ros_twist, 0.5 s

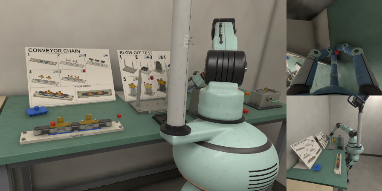R 563 -275 19, 48 54 -69, -46 -52 -72, 8, tips 0 -5 145, 14 7 146, -14 7 146. Base. Camera -544 528 394, 87 -40 -31, -39 -92 7

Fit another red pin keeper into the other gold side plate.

twist: {linear: {x: -0.006, y: 0.001, z: 0.135}, angular: {x: 0.05, y: 0.15, z: 0.01}}
gripper: {position: 0.000}
thumb: {thumb_x: 0.000, thumb_y: 0.000, thumb_z: 0.000}
index: {index_x: 0.000, index_y: 0.000, index_z: 0.000}
middle: {middle_x: 0.000, middle_y: 0.000, middle_z: 0.000}
cmd_vel: {linear: {x: 0.000, y: 0.000}, angular: {z: 0.000}}
